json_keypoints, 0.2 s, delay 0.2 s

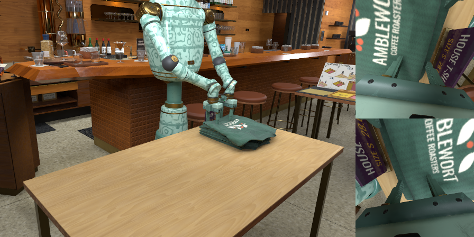R 332 7 80, 1 7 -100, 100 1 1, 60. L 328 139 80, 0 -7 -100, -100 -1 0, 60. Base. Camera 1349 -1267 597, -69 66 -30, 69 72 3
{"right": {"points": [331.3, -1.4, 199.8, 292.3, 6.4, 79.7, 372.5, 6.9, 80.5]}, "left": {"points": [328.7, 147.4, 199.9, 288.1, 138.6, 80.4, 368.3, 139.0, 80.0]}, "base": [0.0, 0.0, 0.000]}

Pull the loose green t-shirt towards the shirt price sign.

{"right": {"points": [331.1, -0.6, 196.0, 292.0, 7.2, 75.9, 372.3, 7.8, 76.6]}, "left": {"points": [329.5, 147.8, 196.8, 288.6, 138.9, 77.4, 368.8, 139.3, 76.9]}, "base": [0.0, 0.1, 0.000]}
